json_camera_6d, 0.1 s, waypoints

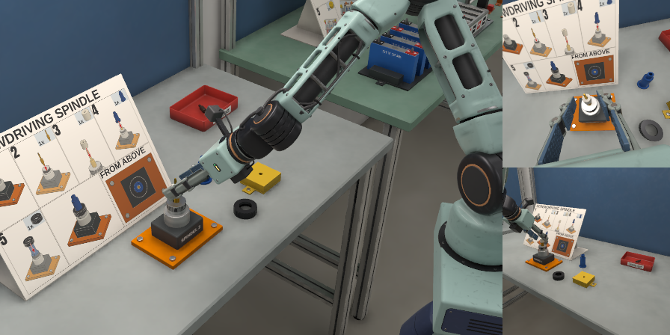R -140 33 1352, -65 37 66, 45 -51 73, 50. Camera 977, 3 -81 -59
{"arm": {"position": [-0.140, 0.033, 1.352], "rotation": [-0.608, -0.777, -0.164, 0.450, -0.507, 0.735], "gripper": 0.050}}

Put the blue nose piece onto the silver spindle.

{"arm": {"position": [-0.125, 0.019, 1.334], "rotation": [-0.609, -0.776, -0.165, 0.445, -0.506, 0.739], "gripper": 0.050}}
